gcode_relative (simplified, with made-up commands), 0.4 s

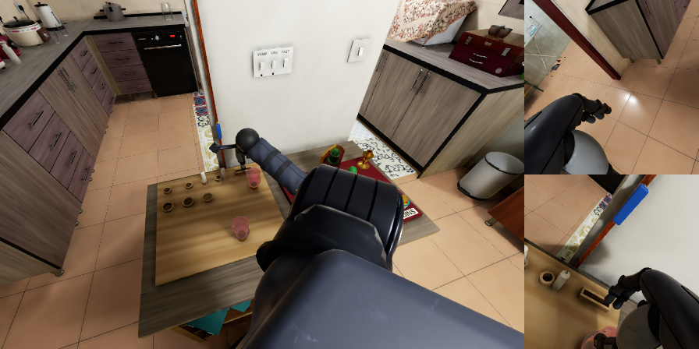R 445 -562 140, -1 0 -100, 65 -76 0, 41, tips 15 19 124, 23 74 125, 6 75 125, -10 40 66, -21 39 59. L 400 340 297, 0 0 -100, -98 -20 0, 96, tips 15 12 123, 21 -106 124, 4 -106 125, -13 -107 122, -28 -104 102. Base. Head -61 47. Camera 88 -70 726, 33 -60 -73, -88 -48 0

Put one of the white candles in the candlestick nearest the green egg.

T1 G91 G1 X84.5 Y37.0 Z-3.9 A0.0 B0.3 C4.8 S40.7
